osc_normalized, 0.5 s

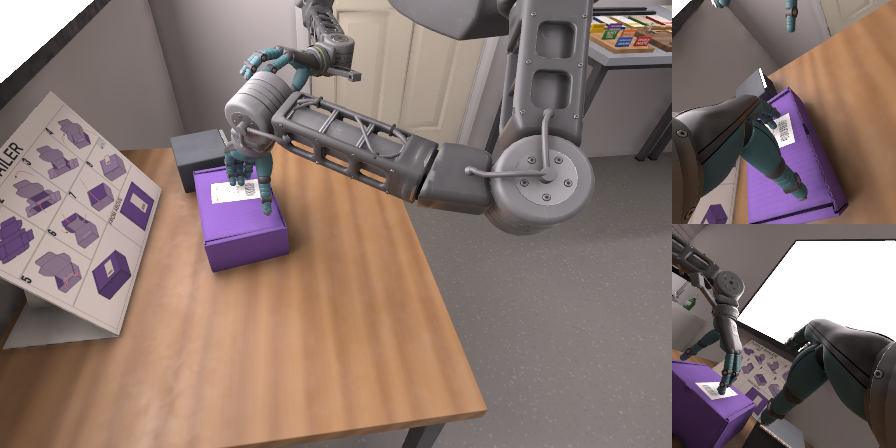R 363 -18 920, 74 38 -55, 49 26 83, 96, tips 15 -12 123, 21 104 125, 4 107 125, -12 106 121. L 438 155 820, 8 11 -99, -14 99 10, 96, tips 15 11 123, 21 -116 119, 4 -105 126, -13 -103 121. Base. Camera 501 725 1275, -26 -67 -69, -94 34 2

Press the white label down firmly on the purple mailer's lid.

[-0.001, -0.002, -0.002, 0.000, 0.000, 0.000, -1.00, 0.000, 0.000, 0.000, 0.000, 0.000, 0.000, 0.000, 0.000, 0.000, 0.000, 0.000, 0.000, 0.069, 0.498, 0.222, -0.132, -0.037, -0.004, -1.00, 0.000, 0.000, 0.000, 0.001, 0.057, 0.027, -0.001, -0.002, 0.001, 0.000, -0.024, 0.001, 0.000, 0.000, 0.000]
